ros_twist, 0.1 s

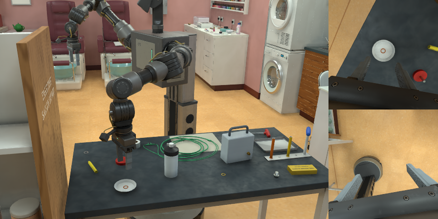R 418 -391 305, 0 0 -100, 0 -100 0, 110. L 560 589 116, 0 0 -100, 1 -100 0, 60. Base. Camera 1001 1551 723, -51 -79 -35, -84 54 0

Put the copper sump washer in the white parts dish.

right_twist: {linear: {x: 0.000, y: 0.000, z: 0.000}, angular: {x: 0.00, y: 0.00, z: 0.00}}
right_gripper: {position: 0.110}
left_twist: {linear: {x: 0.003, y: 0.001, z: 0.006}, angular: {x: 0.00, y: 0.00, z: 0.00}}
left_gripper: {position: 0.060}
cmd_vel: {linear: {x: 0.000, y: 0.000}, angular: {z: 0.00}}
